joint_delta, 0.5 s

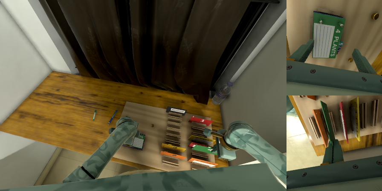R joints -24 45 -8 119 65 -98 -17, 220 -354 904, 0 0 -100, 95 -31 0, 1. L joints 8 1 -40 82 27 -88 -44, 350 28 834, 20 -9 -98, 92 -33 22, 97. Torso joints 512. Base. Camera 96 -7 1541, 60 -5 -80, -9 -100 0

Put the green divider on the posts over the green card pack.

R724428378456640275695499 L458559420584320735507499
